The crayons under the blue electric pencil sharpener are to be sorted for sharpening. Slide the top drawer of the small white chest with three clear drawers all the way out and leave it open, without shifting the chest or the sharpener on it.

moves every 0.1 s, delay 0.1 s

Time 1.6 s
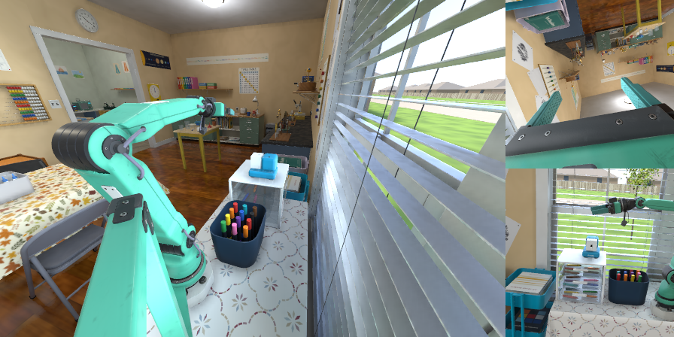C525 R463523453518523596402501518110

hold
R500503500497501503500
R500508499493502509500
R499520499486505520500
R498535497478510532500
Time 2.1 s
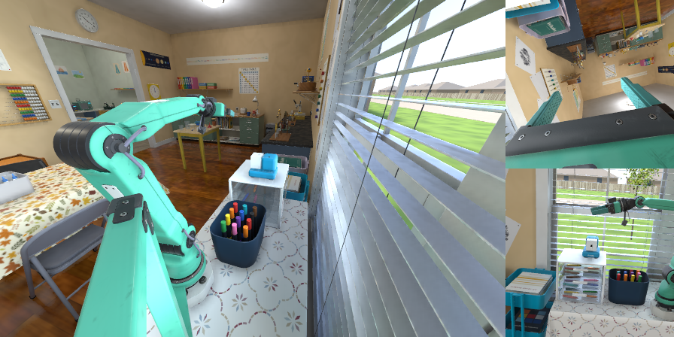C525 R463526453517534593403490522110

R497552496471517541500
R497565494465524544500
R498572494463530543500
R499575494463535540500
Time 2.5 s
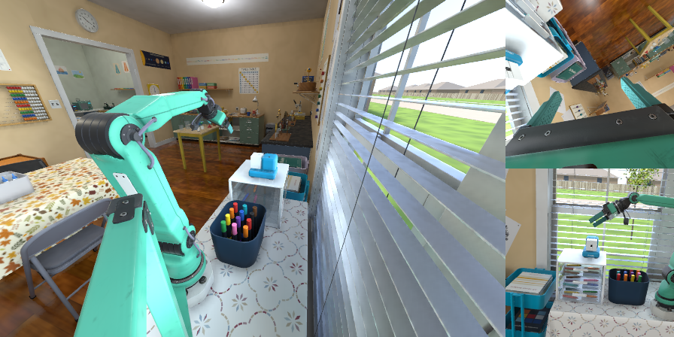C525 R462544451513568572422463550110

R502574495469539535500
R504573497476542531500
R507569500485543526500
R509563504493544522500
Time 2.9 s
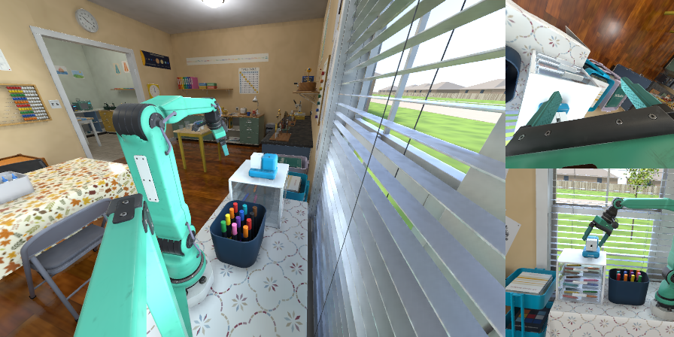C525 R463568450508590542470462587110

R511553506499542518500
R512543506502538515500
R510530504502529511500
R507519503501519507500
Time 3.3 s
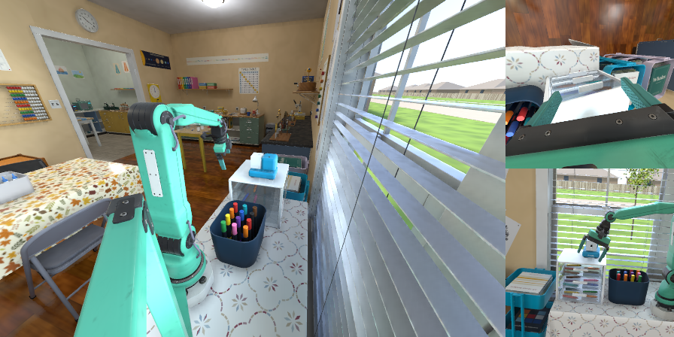C525 R467585452509592538520461590110

R504509502501510504500
R502505501500505502500
hold
hold
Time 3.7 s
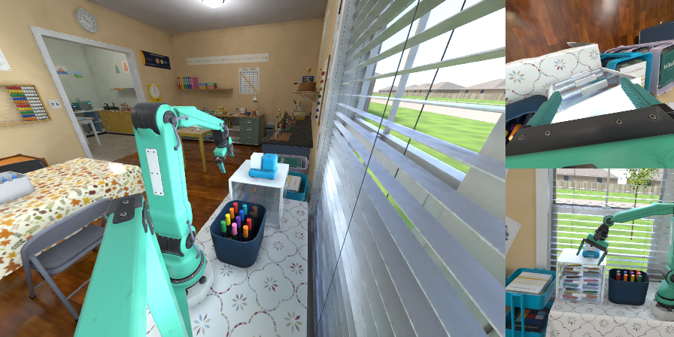C525 R467587452509592538527461588110

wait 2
R502503501
R504509503
R509520507499500500500
R513529510498500500500
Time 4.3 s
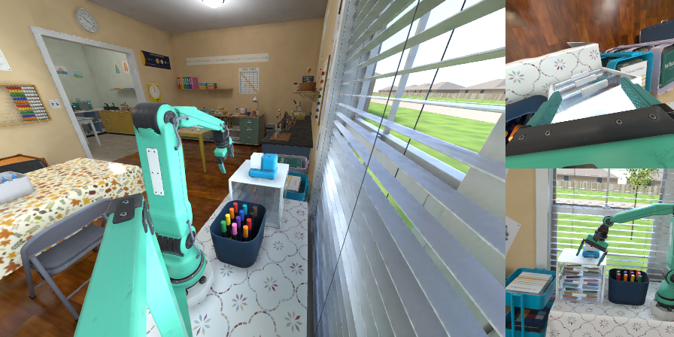C525 R468588453509592538527461588110

R517537512497500500500
R518539513497500500500
R517536512497500500500
R514530510
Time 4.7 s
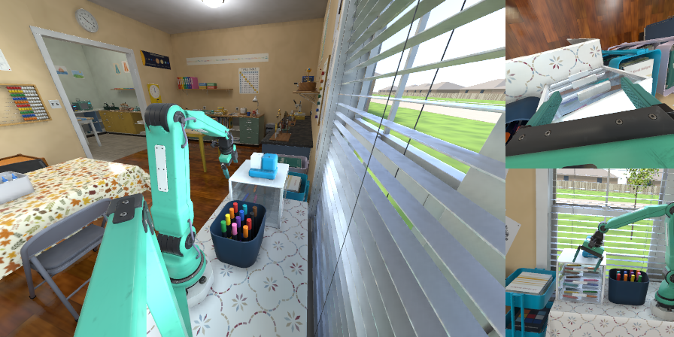C525 R473600457509593534527464589110

R510521507499500500500
R506514504500500500460
R504508502500500500460
R502504501500500500460
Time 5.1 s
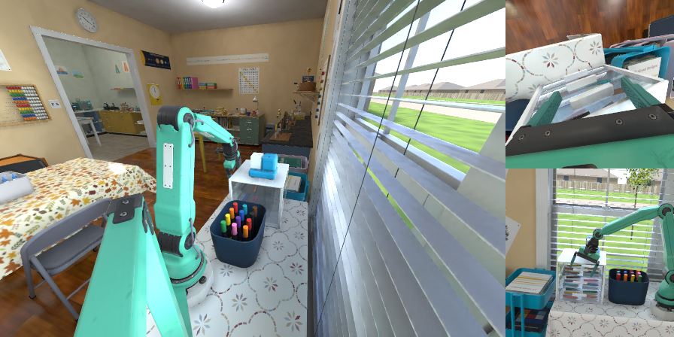C525 R476607459510594533527466590096

R501502501500500500460
R501503499499500500490
R501503499499500500490
R500503499499500500490
R498503499
R495503500499500501500
R487503503
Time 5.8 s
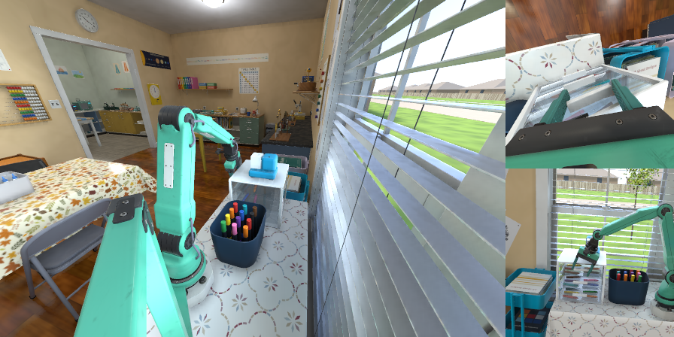C525 R476607460510594534527465590078

R477503505499500502500
R466503508500500503500
R458503511500500504500
R453503512500500504500
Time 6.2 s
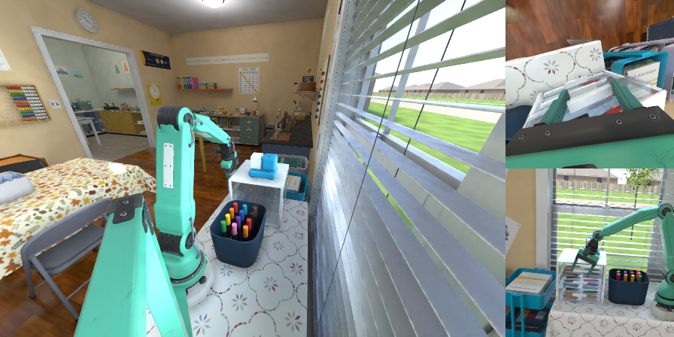C525 R467607463507593535528464589078

R450503512500500505500
R449503513499500505500
R449503512499500505500
R452503512499500504500
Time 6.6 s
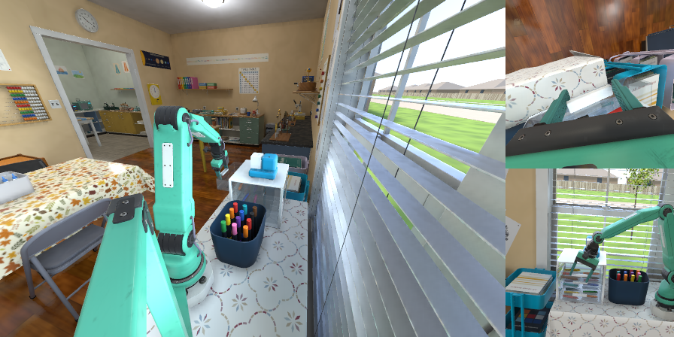C525 R454607466504593537529464589078

R455503511499500504500
R462503509
R468503507498500503500
R477503505
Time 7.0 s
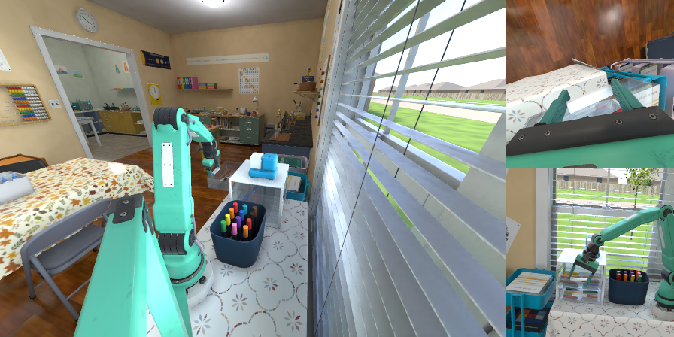C525 R442607470500593538530464588078

R484503503
hold
hold
R493503500
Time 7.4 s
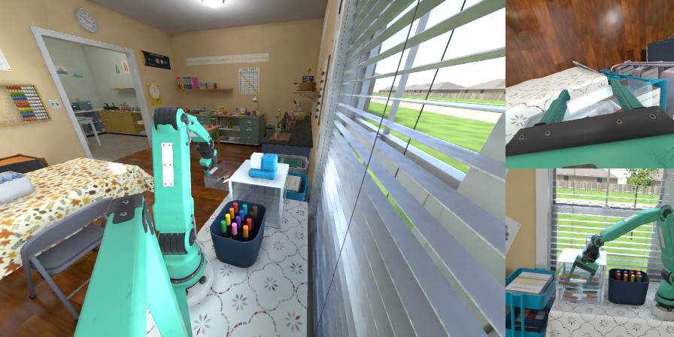C525 R441607471500593538530464588078

hold
hold
hold
R494503500498500501532
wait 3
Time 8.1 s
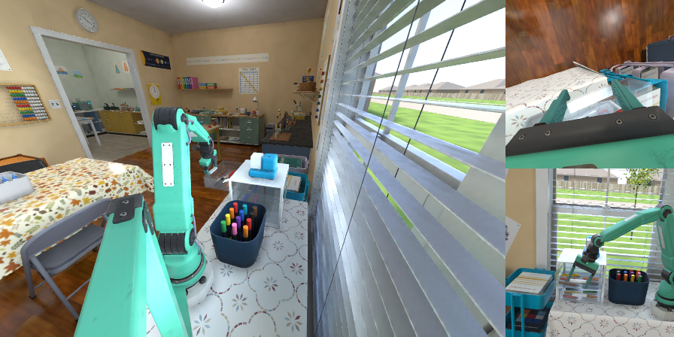C525 R440608471499593537530465589107

hold
R499499500499500500500
R499497500
R500491500500498499500
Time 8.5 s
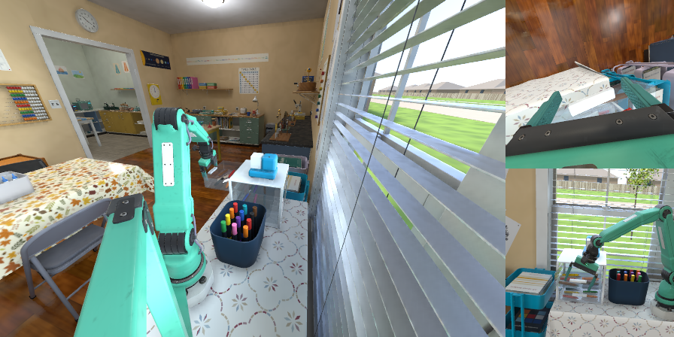C525 R439607471499593536530466589110

R500481500500497499500
R500467500
R502459502
R505456505
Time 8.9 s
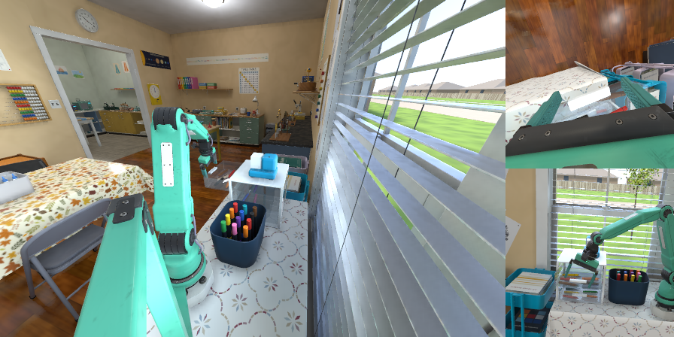C525 R439599471499593536527466590110

R516463508500501499500
R530477512500501498500
R538494512500501497500
R537510511
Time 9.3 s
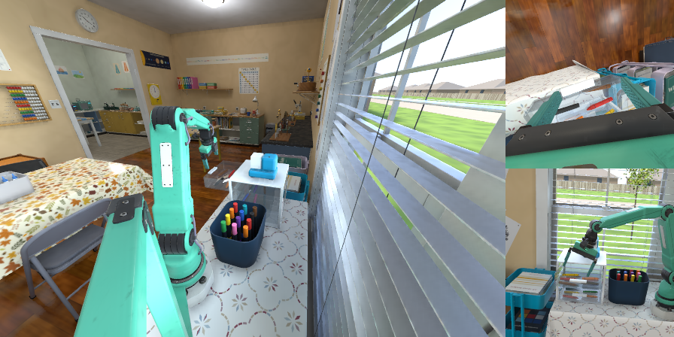C525 R445590473501593536528465590110

R523520509
R505524508
R489521508500500501500
R480513508
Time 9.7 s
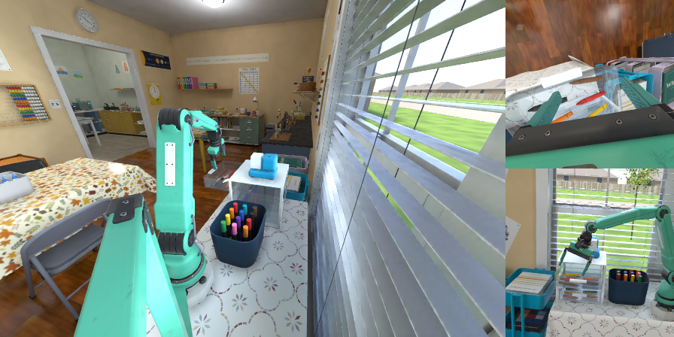C525 R451596477502593536527465590110

R479506507500500502500
R483502505
hold
R495500501
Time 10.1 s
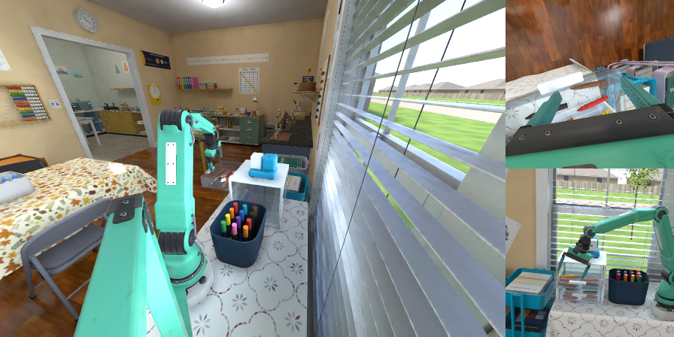C525 R446598479501593535528466590110

hold
hold
R499497500
R501492497501502501500
R502481492
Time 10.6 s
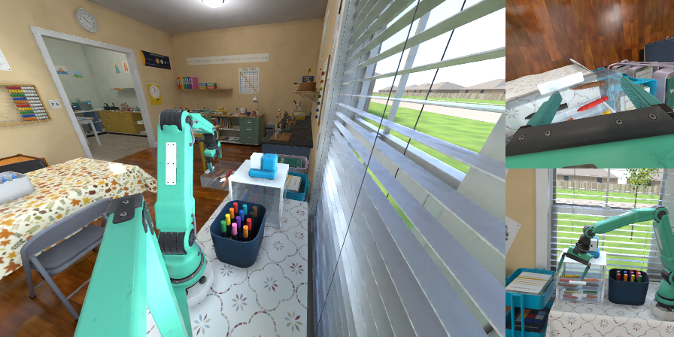C525 R446597478501593536528465590110

R502469487
R499458484503500500500
R496453484505499500500
R494458486506499500500
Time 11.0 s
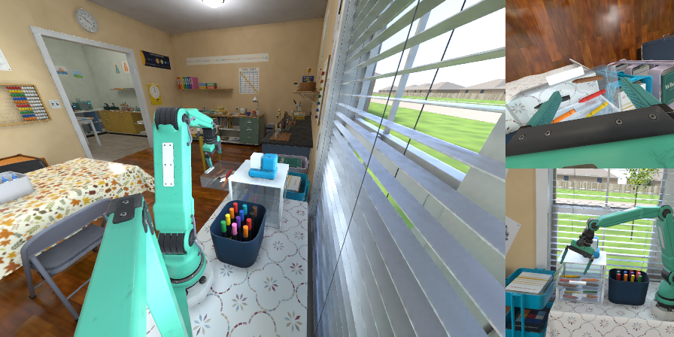C525 R446583473501592539528462588110

R495467490
R497480494502499500500
hold
hold
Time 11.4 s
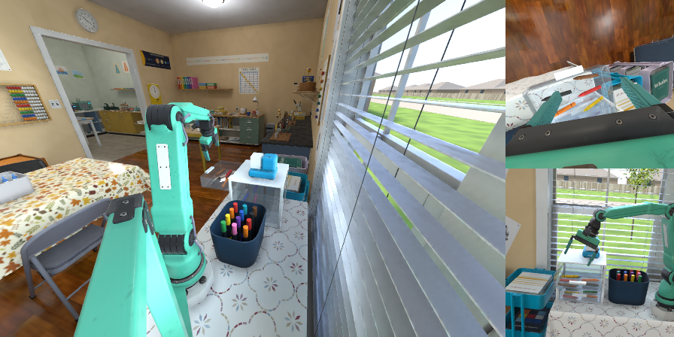C525 R445577471501591542527460587110

hold
hold
hold
hold
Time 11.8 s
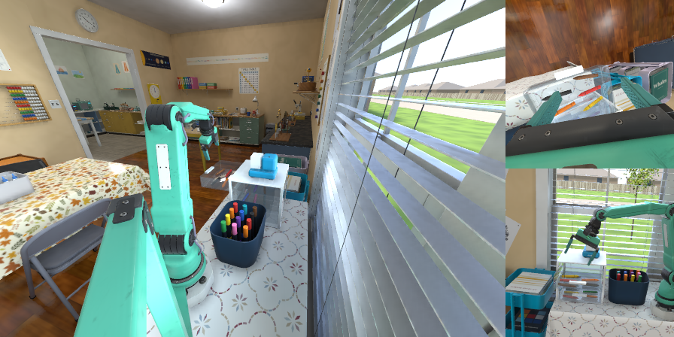C525 R445577471501591542527460587110

hold
hold
hold
hold
